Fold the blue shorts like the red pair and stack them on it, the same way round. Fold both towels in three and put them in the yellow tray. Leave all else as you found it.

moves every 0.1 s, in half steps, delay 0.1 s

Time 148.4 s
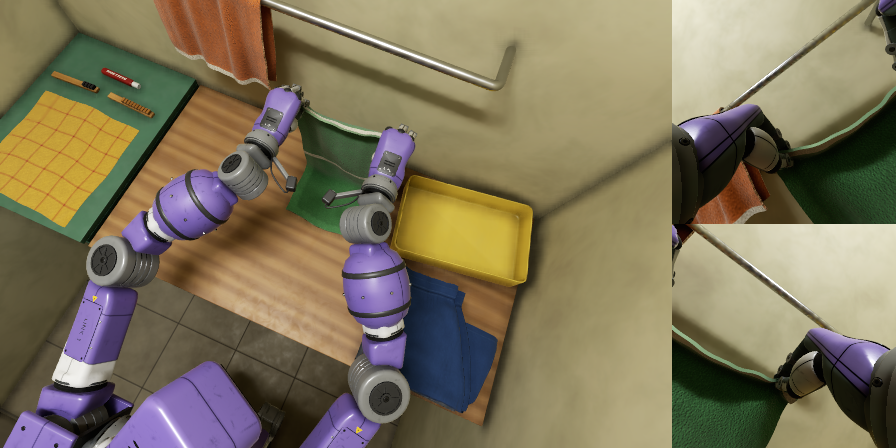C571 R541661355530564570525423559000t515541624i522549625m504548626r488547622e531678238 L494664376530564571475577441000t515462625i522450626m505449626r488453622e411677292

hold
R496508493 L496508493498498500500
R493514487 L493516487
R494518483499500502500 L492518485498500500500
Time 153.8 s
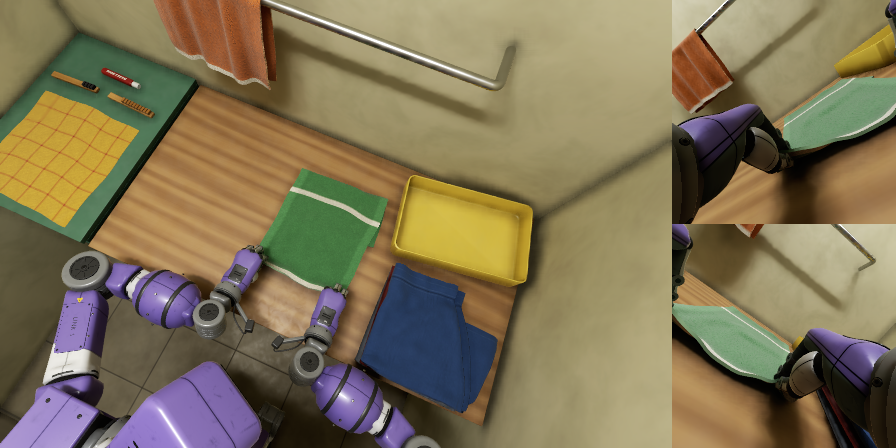C571 R513741289519587546535450580000t515541624i522549625m504548626r488547622e554711199 L466741310519587546466550420000t515462625i522450626m505449626r488453622e376713292

R499490496t501500498i500508500m499516501r498522503 L497490497t501496497i499492501m499487500r498479502
R499490496500500500500t501472501i501531501m500532501r499532502 L499490496t500525500i499469501m499468501r499463501
R499490496t502462501i501531500m501533500r500529499 L499490496t500534500i499465500m500468500r501468499
R499488496t501467501i500523499r502516498 L499490496t500533500i499473498m500479499
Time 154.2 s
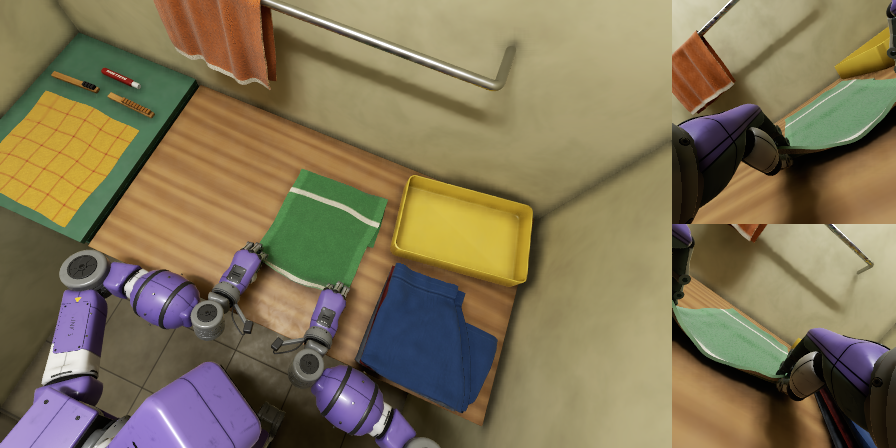C571 R512739288520586546534450580026t515528624i521569627m504571627r486573624e554711199 L466739310519587546466550420028t515472625i522431627m503427627r486425624e376712293

R499488496t500485500i500513499m500512499r501510498 L497490497t500515499m500491498r501493498
R499490496498500500500t499496500m500506500r501506499 L497490497498500500500t500504499m500497499
R497490497i500503500m500503500r500504499 L499490496
R497490497498500500500t500501500 L499488496498500500500
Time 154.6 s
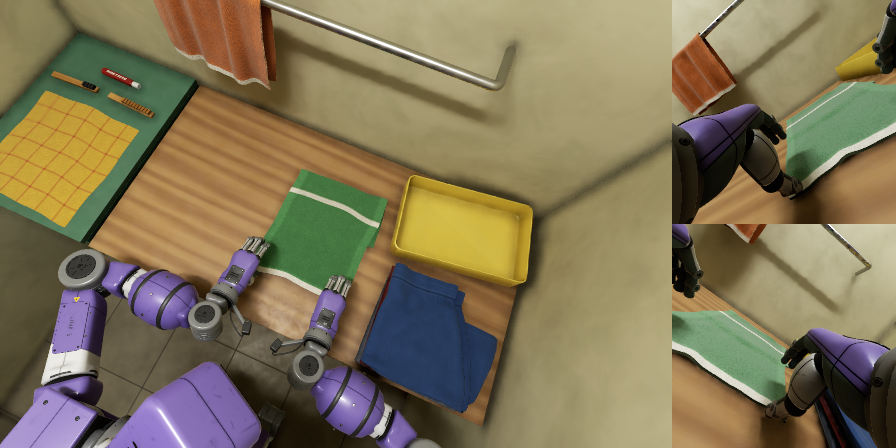C571 R512736287520587546534450580067t515505624i521587626m504587625r488587622e555709199 L465737309519587545466549420067t515494624i521413625m504413625r487413622e376711293

R497490497496500501500 L499488496
R499490496e503482503 L499490496498500500500
R499490496499500502500e502484501 L499490496497500503500
R499490496497500503500e502492500 L499490496497500503500
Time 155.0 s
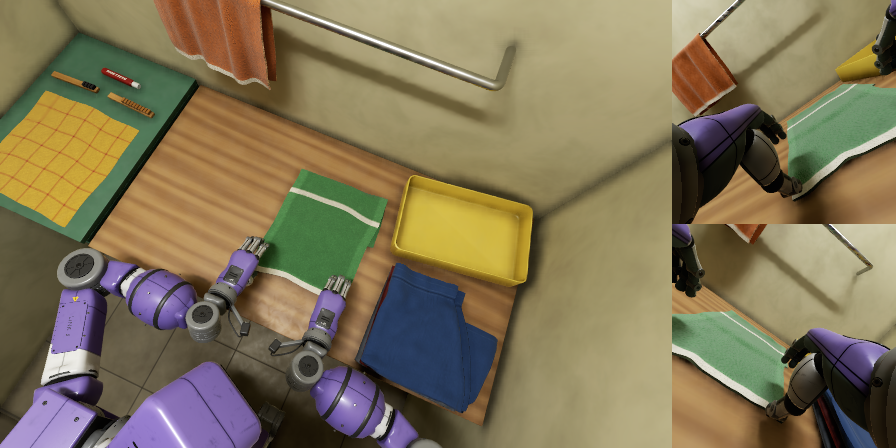C571 R512734286519588544534452581066t515506624i521587626m504587625r488588621e555707199 L465734308519588544466547419067t515494624i521412625m504413625r487413622e376709293

R499488496 L499488496
R497490497498500500500 L497490497498500500500
R500494498
hold
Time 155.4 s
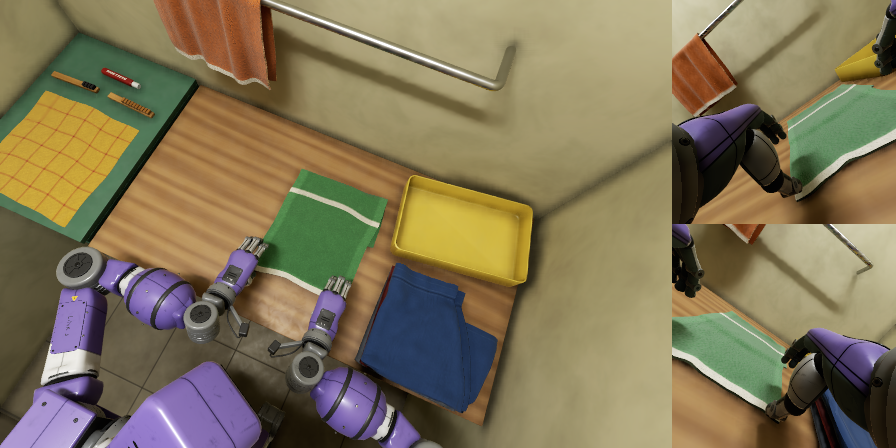C571 R511732285518589543535454582066t515506624i521587626m504587625r488588621e555706199 L464732307518589542465546418067t515494624i521412625m504413625r487413622e377708294

R500500500
hold
R500500502498500500500 L502498501498500500500
R503496514494500501500 L509494510494502501500
R509490529491502504500 L513490521493506504500
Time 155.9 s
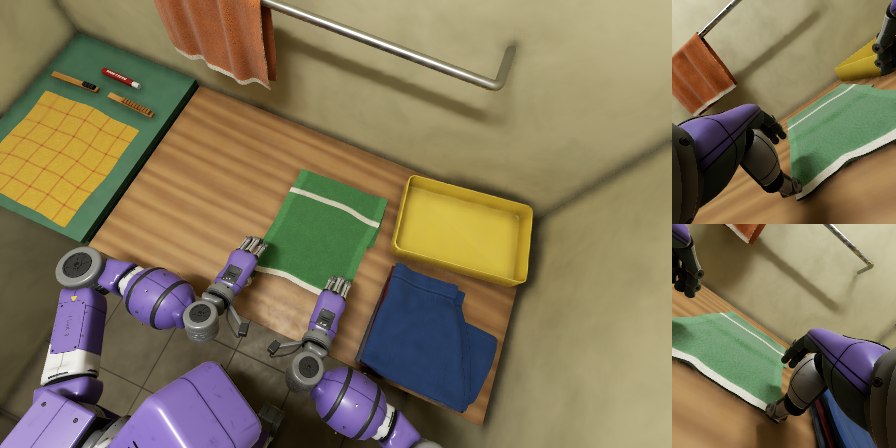C571 R512732286518589541535455582066t515506624i521587626m504587625r488588621e555705200 L465732307518590541465545418067t515494624i521412625m504413625r487413622e377708294

R511490538487504507500 L517490529489508507500e501478504
R515490544487506507500 L521490534485508508500e505476505
R518490549485506508500 L526490539483508508500e512478505
R519492551483506508500 L526492541483510508500
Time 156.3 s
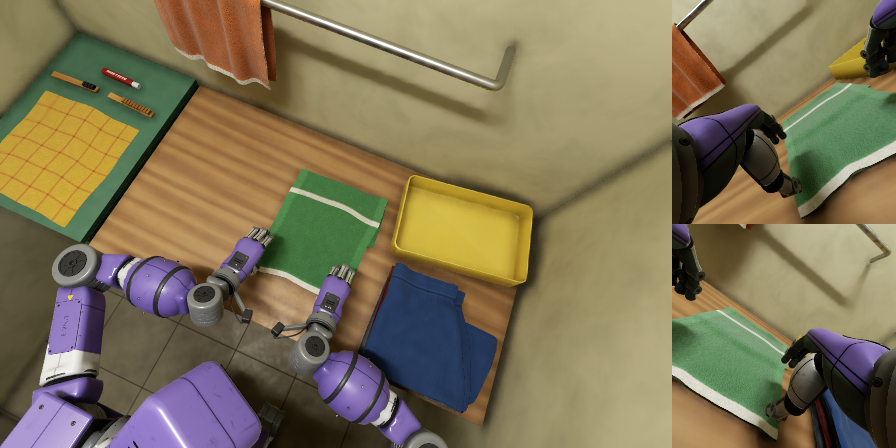C571 R514730294515594532540465585066t515506624i521587626m504587625r488588621e553703208 L469730314515594531458534416067t515494624i521412625m504413625r487413622e378703295

R519494555482506509500 L525494545483510508500
R522496556482506509500 L527496551483510508500
R527502559483504508500e479484542 L528500557485506508500
R532504564485502508500e477486543 L531506560485502508500
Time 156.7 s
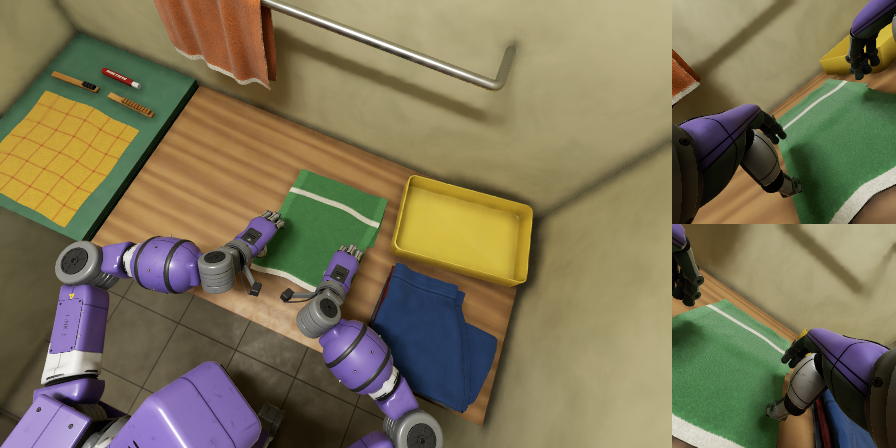C571 R519729308508598516546482587066t515506624i521587626m504587625r488588621e548700218 L475729325509598516450519416067t515494624i521412625m504413625r487412622e384700296

R533512568487500507500e474490545 L532512564487500507500
R532518564489500507500e472498544 L530518565487500507500
R528520555489500507500 L526520557487500507500
R523524544489500505500 L521524546489500507500
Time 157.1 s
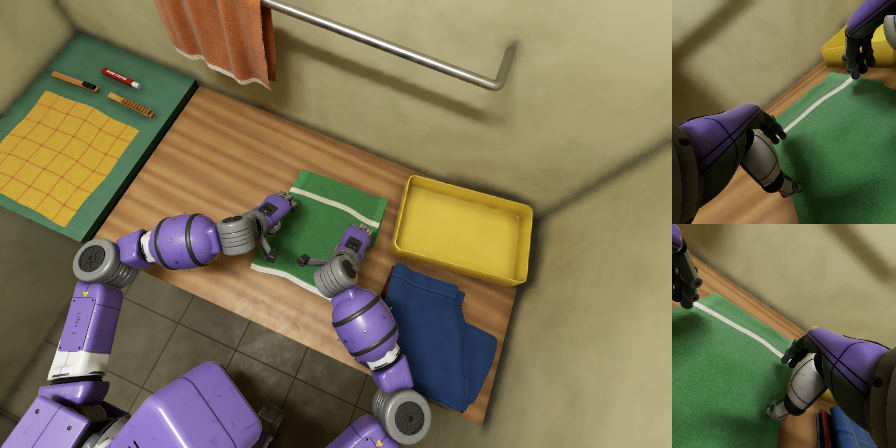C571 R525732320503600507547492588066t515506624i521587626m504587625r488588621e542698228 L481732337504600506449508414067t515494624i521412625m504413625r487412622e395699296

R515528529491500504500 L513528530491500506500
R508528515493500504500 L508528515495500505500
R503530505 L503530505499500502500
R500532502 L500532502
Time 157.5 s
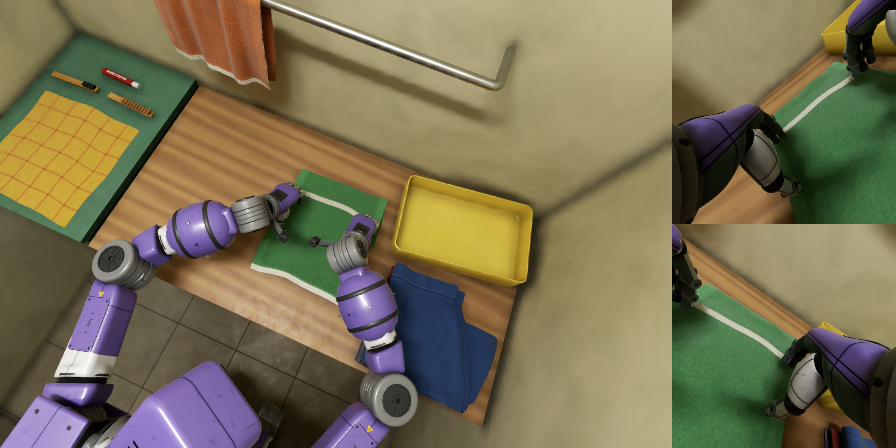C571 R528738325500600499546501589066t515506624i521587626m504587625r488588621e538700232 L484738343500600500448500414067t515494624i521412625m504413625r487412622e401701296

R500520500 L498520500
hold
hold
hold
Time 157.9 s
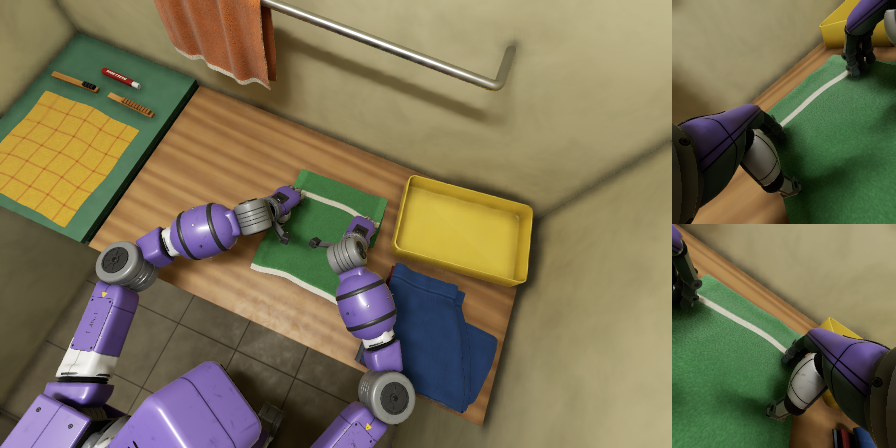C571 R528741325500600500546500589066t515506624i521587626m504587625r488588621e538702232 L484741343500600500448500414067t515494624i521412625m504413625r487412622e400702296

R500502500 L500502500
R500510498 L500510498
R499518496 L499518496
R499520496 L499520496
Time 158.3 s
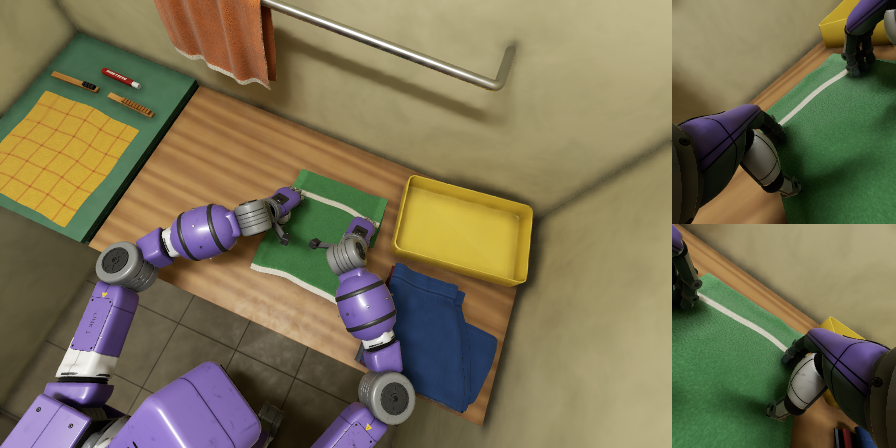C571 R527744325500600500546500589066t515506624i521587626m504588625r488588621e539703231 L484743342500600500448500414067t515494624i521412625m504413625r487412622e400703295

R500516498 L500516498
R500512498 L500512500
R500512498 L500510500
Rm500499500 L500510500
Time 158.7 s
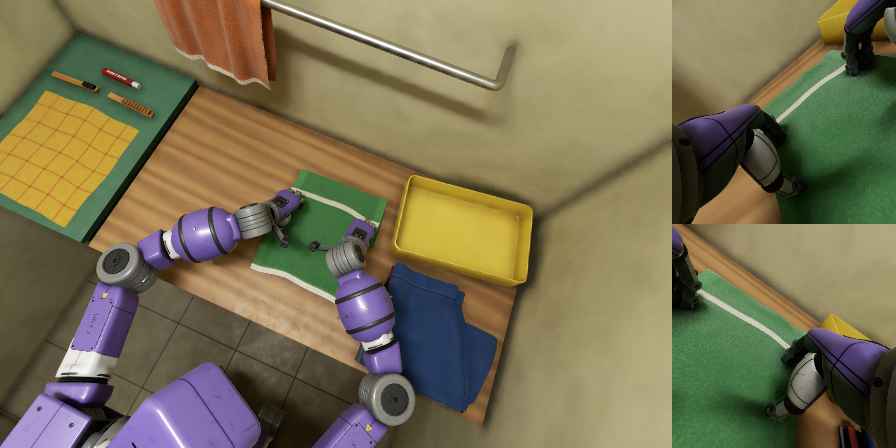C571 R527745325500600501546499589067t515506624i521588626m504588625r488588621e539704231 L483745342501600501448501414067t515494624i521412625m504412625r487412622e400704295

hold
Li501501500
Li501501501m501501501
R500508498m500498501
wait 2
R500510500t500502500i500497500m500497500r500497500 Lt500496500i500501500m500503500r500503500
Rt500505500i500495500m500495500r500495500 Lt500493501i500503500m500505500r500505500
Rr500495500 Lr500505500
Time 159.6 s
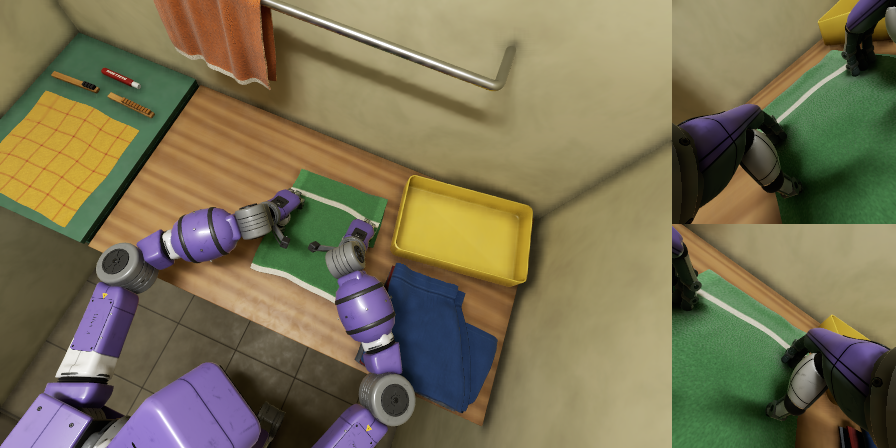C571 R527745325501600501546499589065t515507624i521587625m504588625r488587621e539704231 L483745342501600501449502414065t515493624i521413626m504413625r487414622e400705295

Rt500504500i500495500m500495500r500495500 L500510498t500495500i500503500m500505500r500505500
Rt500504500i500495500m500495500r500495500 Li500504500m500505500r500505500
Rt500504500i500495500m500495500r500495500 Lt500497500m500505500r500505500
Rt500504500i500495500m500495500r500495500 Lt500496500i500504500m500505500r500505500
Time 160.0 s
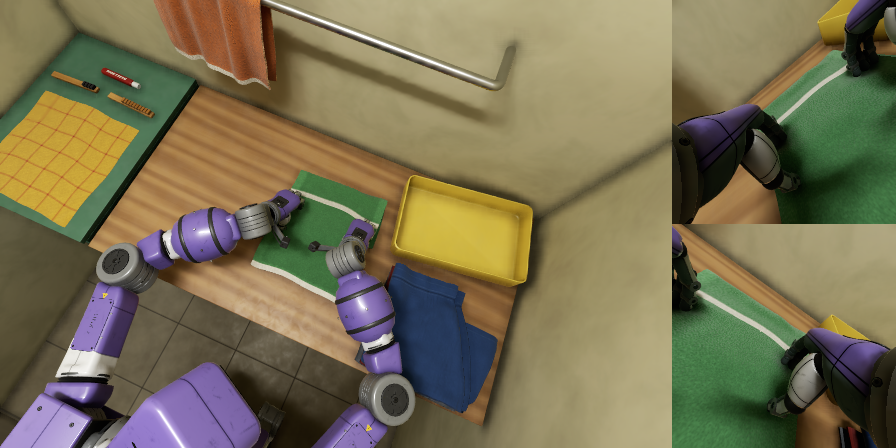C571 R528745325501600501546499589056t515512624i521584625m504583625r488581621e539704231 L484745342501600501448502414056t515487624i521415626m504417625r487420622e399705295

Rt500504500i500495500m500495500r500495500 Li500504500m500505500r500505500
Rt500504500i500495500r500495500 Lt500496500i500504500m500505500r500505500
Rt500504500i500495500m500495500r500495500 Lt500496500i500505500m500505500r500505500
Rt500504500i500495500r500495500 Lt500496500m500505500r500505500
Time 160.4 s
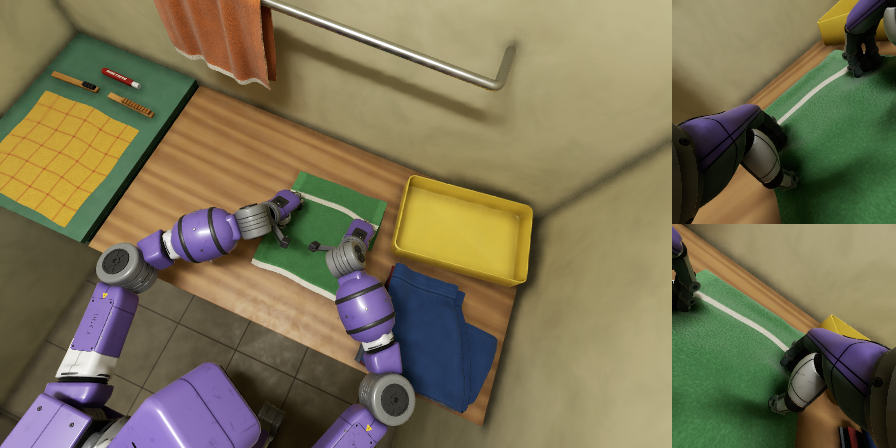C571 R528745325501600501546499589048t515517625i521580625m504579625r488575622e539704231 L484745342501600501448502414050t515484625i521418626m504420625r487426622e399705295

Rt500504500i500495500m500496501r500495500 Lt500496500i500505500m500505500r500505500
Rt500504500i500495500m500496501r500495500 Lt500496500i500505500m500505500r500505500
Rt500504500i500495500m500496500r500495500 Lt500496500i500505500m500505500r500505500
Rt500505500i500495500m500495500r500495500 Lt500495500i500506500m500505500r500506500
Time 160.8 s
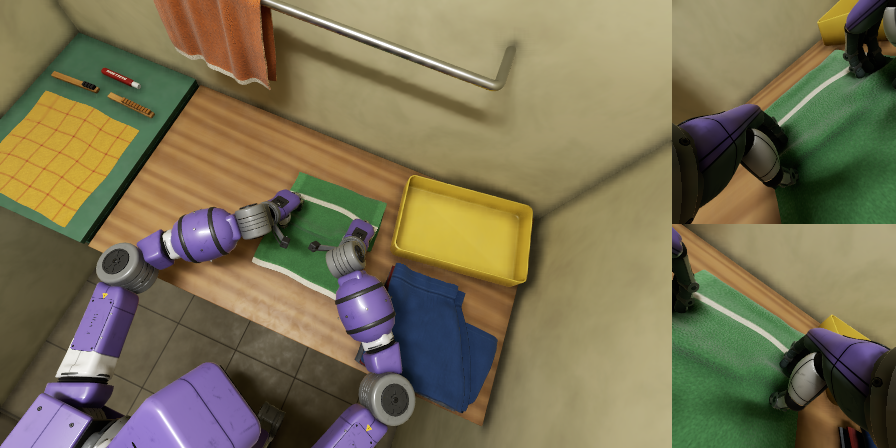C571 R528745325500600501546499589040t515521625i521576625m504575625r488569622e539704231 L484745342501600501448502414042t515480625i521422626m504424625r487432622e399705295

Rt500505500i500495500m500495500r500495500 Lt500495500i500506500r500506500
Rt500505500i500495500m500495500r500495500 Lt500495500i500506500m500505501r500506500
Rt500505500i500494500m500495500r500495500 Lt500494500i500506500r500506500
Rt499505500i500494500m500495500r500494500 Lt500494500i500506500m500505500r500506500
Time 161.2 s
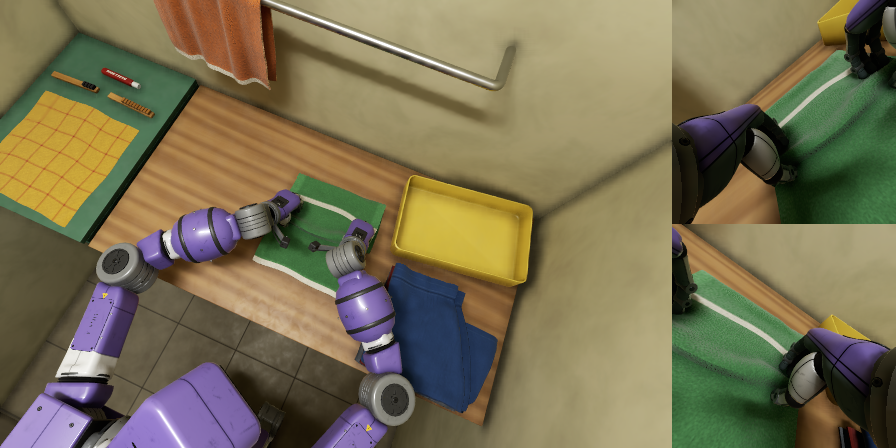C571 R528745325500600501546499589030t516526625i521572626m504570625r488563622e539704231 L484745342501600501448502414033t515475625i521427626m504428626r487439622e400704295

Rt499505500i500494500r500494500 L500510498t500494500i500507500m500506500r500506500
Rt500505500i500494500m500496501r500494500 Lt499494499i500507499r500506499
R500508498t500506499i500493499m500496500r500494500 Lt499493499i500508499m500506499r500506499
Rt500506499i500493499m500495500r500494499 L498510500i500507499m500506499r500506500
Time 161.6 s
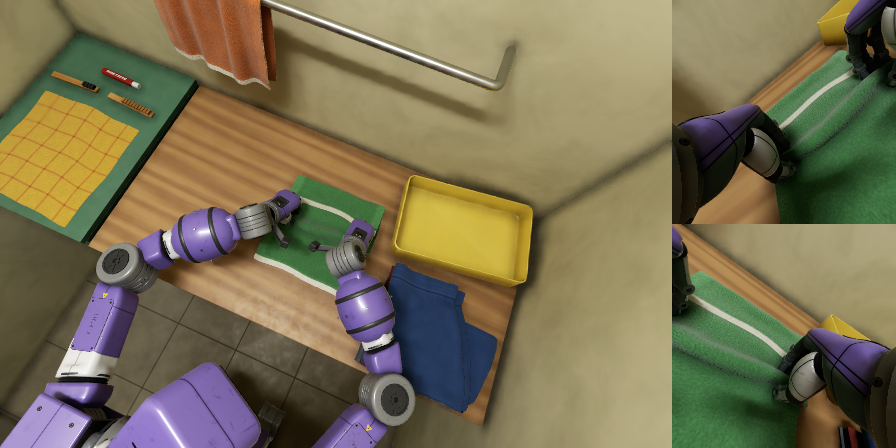C571 R527745325500600501546499589019t515531625i521566626m504565625r487557622e539704231 L484745342501600501448502414021t515469625i521433626m504433626r487446622e400704295

R500510498t500506500i500493500m500495500r500493499 Lt500495500i500506500r500505500
Rm500496500r500494499 Lt500495500i500506500m500505500r500505500
Rt500506499i500493499m500495500r500494500 Lt500494500i500506500m500505500
Rt500503499i500497499m500494500 Lt500492499i500508499m500506500
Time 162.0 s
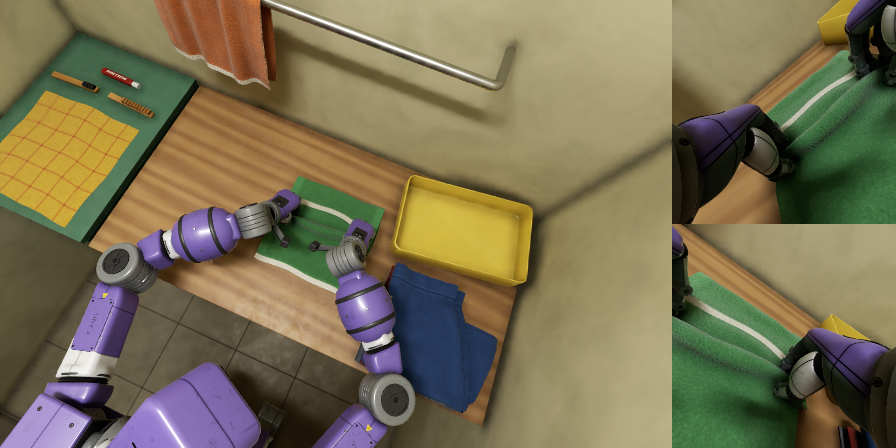C571 R527745325500600501546499589013t515534626i521562627m504561626r487550622e539704231 L484745342501600501448501414014t515466625i521437626m504437626r487452622e400704295

Ri500498499 Lt500497499i500509499m500502499
Rm500493499 L498510499t500487496i499509497m500505498r501494500
R500510498t500512497i500492498m500497498r500505499 Lt502472489i499517493m500509496
Rt502527490i499484495m500493496 Lt504460480i498523489m501513495
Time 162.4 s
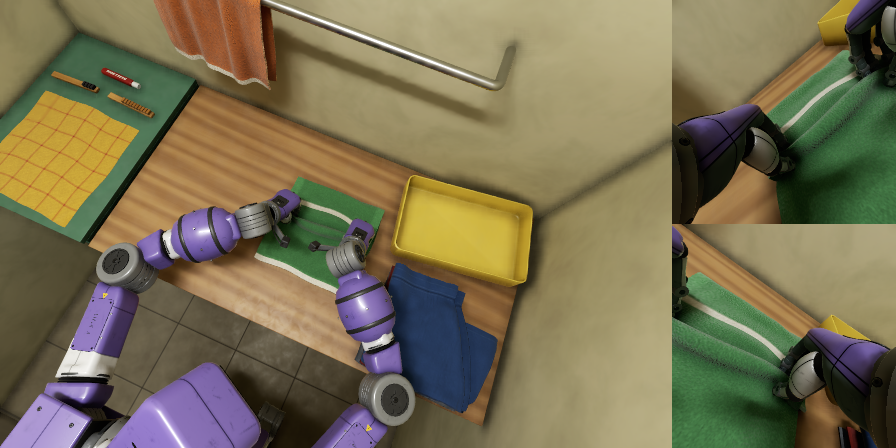C571 R527745325500600501546499589012t515532625i521561626m504557626r487547622e539704231 L484745342501600501448501414010t515465625i521441626m504439625r488450622e400704295

Rt504539481i499478491m501489494r500504500 Lt505458478i498524489m501513495
Rt505540479i498478490m501488494
Ri497479490
Rr501499500
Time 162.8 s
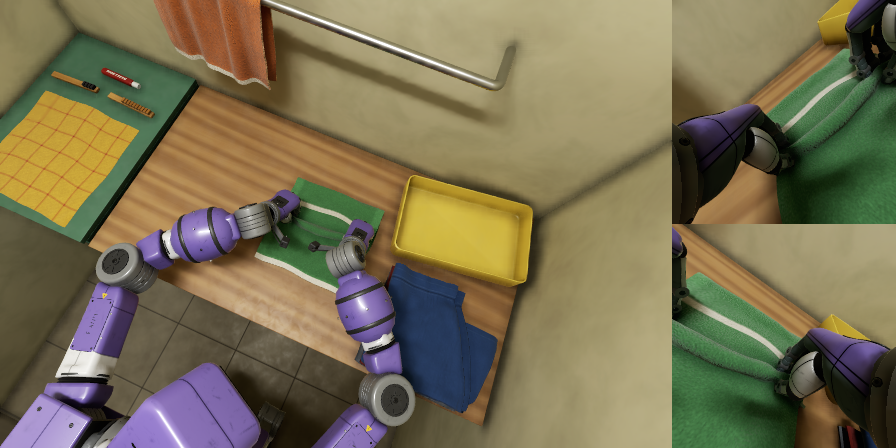C571 R527745325500600500546500589004t516538624i526556625m504558625r487553622e539704231 L483745342501600501448501414004t517461625i523442626m505441625r488447622e400704295

Rm500487494r501498500 L500510502
Ri497479490 Lm500511495r499500500
Li497524489r499501500
Lr500501500
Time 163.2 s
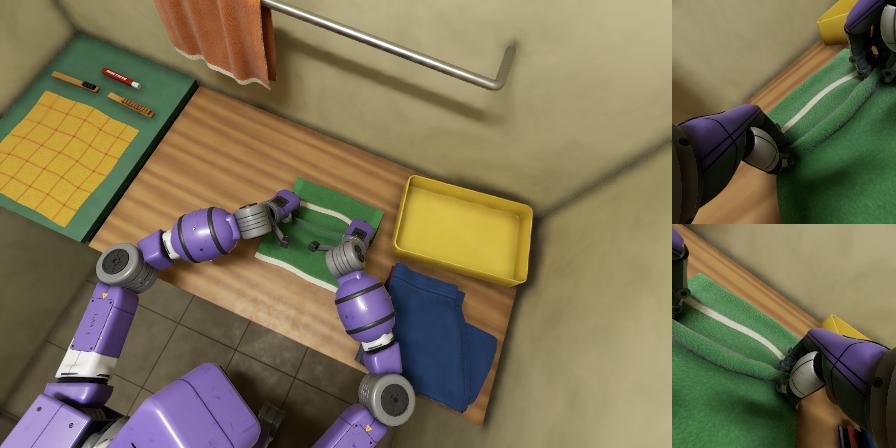C571 R527745325500600501546500589003t513538624i519557625m503557625r488552622e539704231 L484745342501600501448501414004t517461625i522442626m504441625r487448622e400704295

Ri501478490
Rt507538479 Lt504460478m501511495
hold
hold
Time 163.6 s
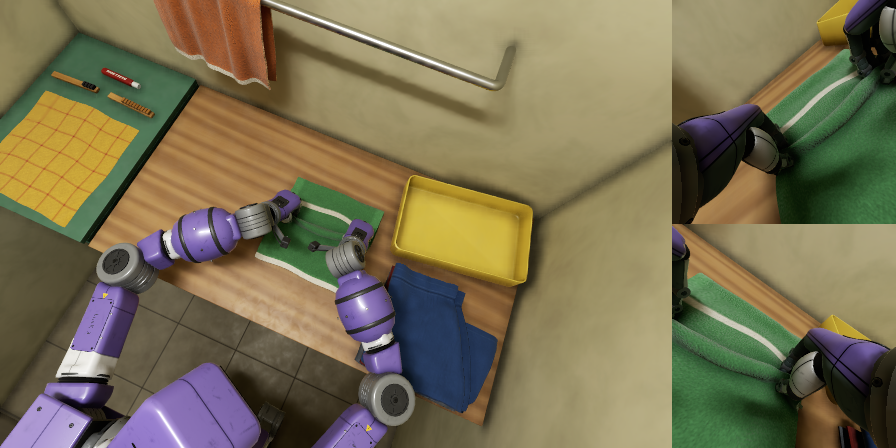C571 R527745325500600500546500589003t514538624i521556625m503557625r488551622e539704231 L484745342501600501448501414004t516461625i521442626m504441625r488448622e400704295

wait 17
R500502500 L499500502
R500492500 L497492503
R502486500m502487494 L497484503m501512495
R502478500 L499476502499500502500
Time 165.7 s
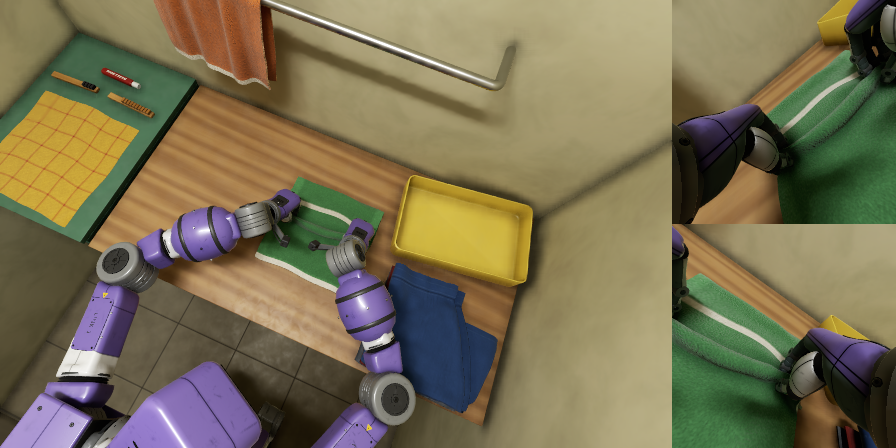C571 R527743325500600500546500589003t514539624i521556625m503557625r488552622e539703231 L483743342500600500448500414004t516460625i521442626m504441625r488448622e400703296

R502472500500502500500 L499472502
R502470501 L499470502i499525489
R502470501 L498468500500498500500
R502470500 L498468500
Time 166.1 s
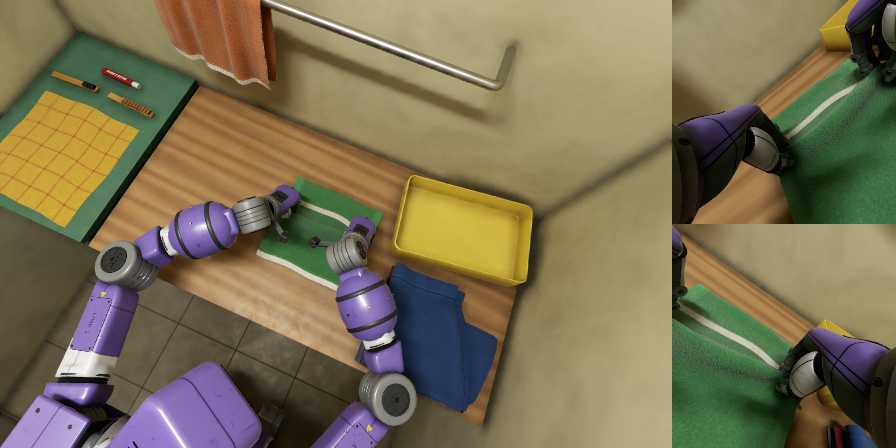C571 R527737325500600500547500588003t514539624i521556625m504557626r488552622e539700232 L483737342499600499449499414004t516460625i521442626m504442625r488448622e401700296

R501466498501500498500 L500464500502500500500r500501500
R501464498503500497500 L498464500504500499500
R502464500503502497500 L498464499505500497500
R502462500503502497500 L498460500505500497500
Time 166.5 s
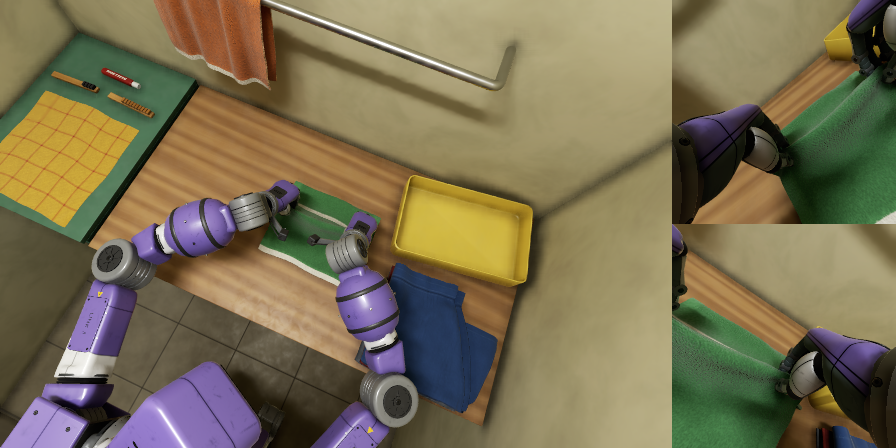C571 R527729325501600502547498588003t514539624i521556625m504557626r488552622e539697232 L483729342501600502449502414004t516460625i521442626m504442625r488449622e400697296

R502460500505500497500 L498460500503500497500
R501460498505500497500e505478495 L498460500503500497500e496476501
R501460498505500497500 L498460500505500497500i499526488
R502462500505500497500 L498460499505500497500
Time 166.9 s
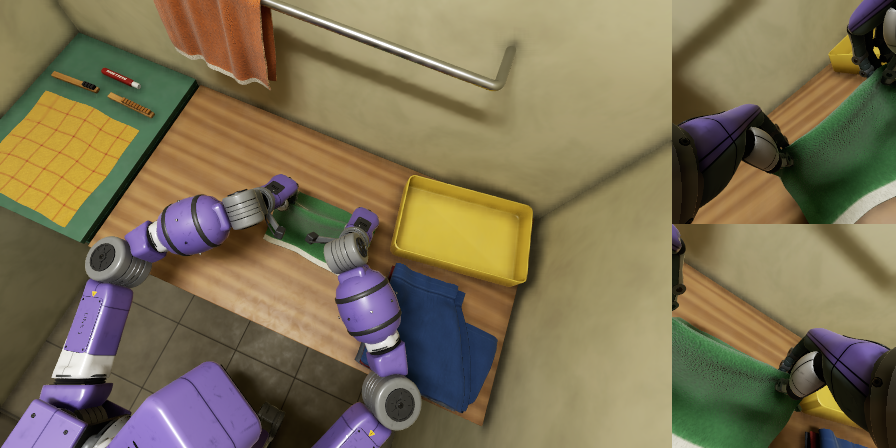C571 R527720325503600506547493588003t514539624i521557625m504557626r488552622e539693231 L483720342503600506449507414004t516460625i521442626m504442625r488449622e399693296

R502462500503500497500 L498460500505500497500
R501460498503500497500 L500460500
R501460498505500497500 L500460500504500499500
R502460500505500497500 L500460500505500497500
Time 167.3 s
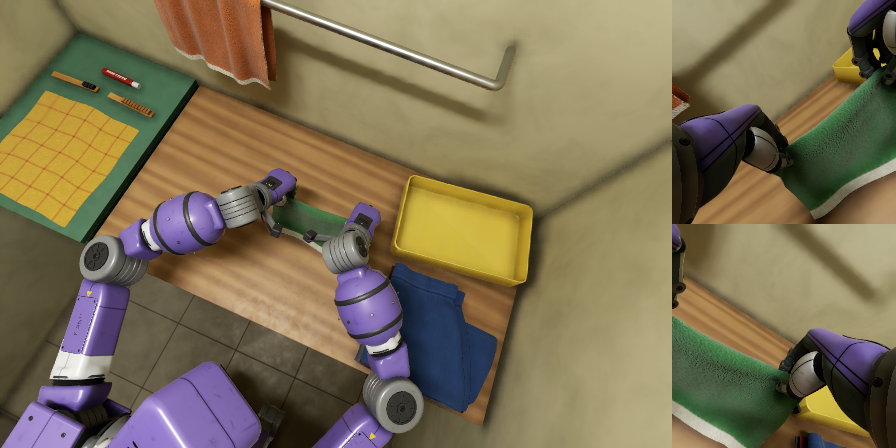C571 R527712325505599510547489588003t515539624i521557625m504558626r488552622e539690231 L483711342505599509449510415003t516460625i520442626m504442625r488449622e399689296

R502460500505500497500 L498462499505500497500
R500462500503500497500 L498464499505498497500
R501464498503500497500 L498464500
R501466498503500497500r500498499 L500464500504500499500
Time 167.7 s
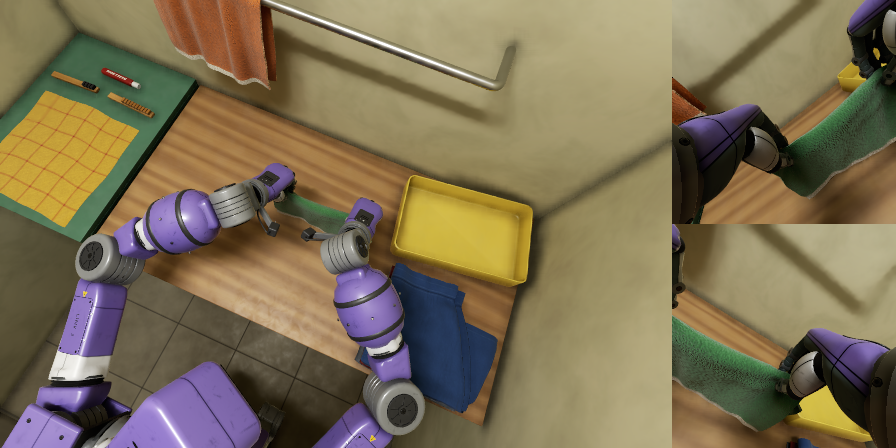C571 R527703325507599513547486587003t515539624i521557625m504558626r488552622e539687231 L483703342507599512450514415003t516460625i520442626m504442625r488449622e399686296

R502468500503500497500e501480494 L500466500505500497500
R502470500503500497500 L498470500
R502472500504502499500 L498472500504500499500
R502476500504502499500 L500476500504500499500
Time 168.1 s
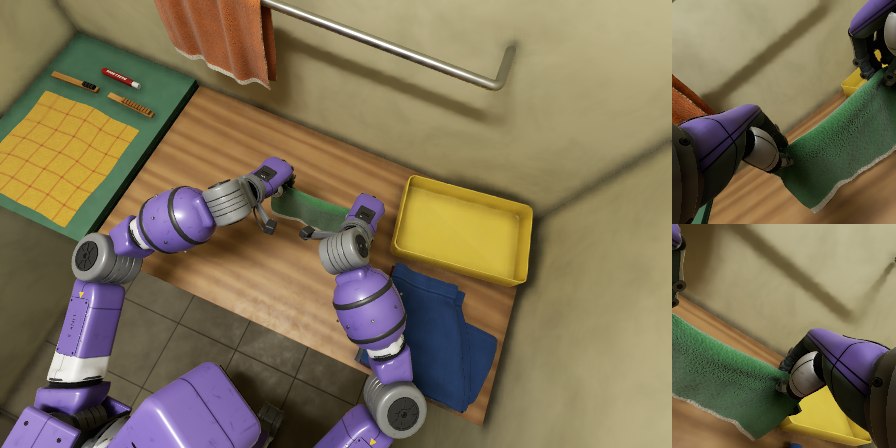C571 R527696325508598516547482587003t515539624i521557625m504558626r487552622e538683231 L483696342509598516450518416003t516460625i520441626m504442625r488449622e400683295

R501476498503500497500 L498478500
R501480498 L498480500501500498500
R502488500
L498496500
